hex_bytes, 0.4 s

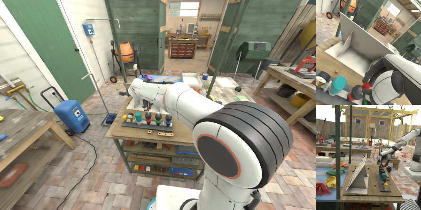R -76 512 575, 1 100 4, 23 -4 97, 14, tips 21 50 176, 34 84 178, 9 86 177, -15 61 79, -31 60 72. Base. Head 6 40. Camera 711, 0 64 77, 100 0 0

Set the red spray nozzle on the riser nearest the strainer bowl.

8007FC841800800800FFF800800800800800800800800800800800800800800800800800800800800
